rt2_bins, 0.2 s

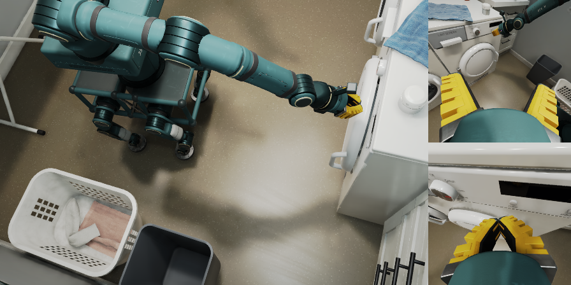R 818 -171 699, 76 20 -62, 25 -97 0, 0. L 471 208 869, 53 -71 -45, -80 -60 1, 87. Camera 711 -706 1703, -24 33 -91, 96 22 -17

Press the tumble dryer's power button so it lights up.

0 140 128 123 128 128 128 255 128 128 128 128 128 128 1
